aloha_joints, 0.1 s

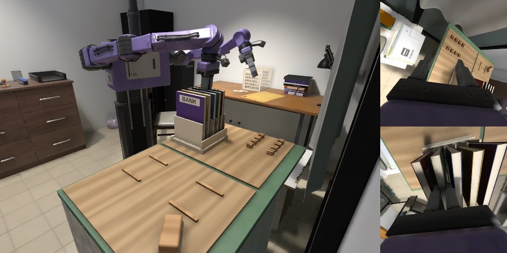R joints 103 -16 84 35 65 122 -5, 550 98 233, -7 -2 -100, 24 -97 0, 16. L joints 157 91 40 111 65 82 32, 531 428 282, 60 -11 -79, 42 -79 44, 60. Torso joints 709. Base. Camera 1206 -449 433, -75 53 -40, 58 82 0
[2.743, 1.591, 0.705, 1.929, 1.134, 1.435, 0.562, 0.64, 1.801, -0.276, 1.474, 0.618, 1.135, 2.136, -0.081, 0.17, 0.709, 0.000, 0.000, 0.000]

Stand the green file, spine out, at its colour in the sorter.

[2.743, 1.592, 0.705, 1.930, 1.133, 1.436, 0.562, 0.64, 1.801, -0.278, 1.474, 0.614, 1.135, 2.136, -0.083, 0.33, 0.709, 0.000, 0.000, 0.000]
